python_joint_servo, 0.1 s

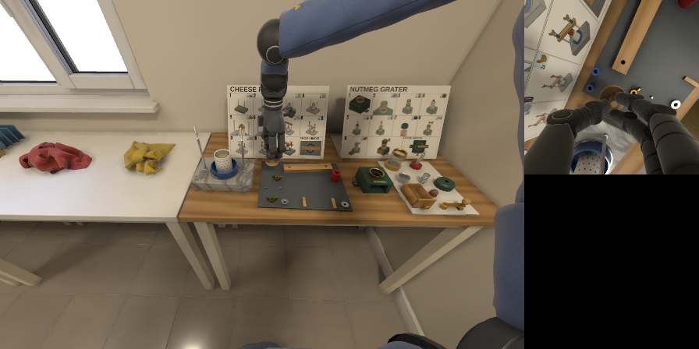R joints 128 26 -124 111 -63 25 -26, 717 -106 923, 1 0 -100, -96 -29 -1, 1, tips 0 -13 176, 15 15 179, -15 8 176. Torso joints 527. Base. Head -6 42. Camera 139 -13 1349, 73 -8 -68, -11 -99 0
arm.servo_j([2.229, 0.456, -2.170, 1.941, -1.101, 0.429, -0.448])
arm.gripper.move(0.001)
arm.move_thumb(0.000, -0.013, 0.176)
arm.move_index(0.015, 0.015, 0.179)
arm.move_middle(-0.015, 0.008, 0.176)
torso.move(0.527)
base.move(0.000, 0.000, 0.000)
head.move(-0.106, 0.738)

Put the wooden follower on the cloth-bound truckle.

arm.servo_j([2.295, 0.446, -2.154, 1.910, -1.136, 0.516, -0.472])
arm.gripper.move(0.000)
arm.move_thumb(0.000, -0.008, 0.175)
arm.move_index(0.015, 0.008, 0.176)
torso.move(0.526)
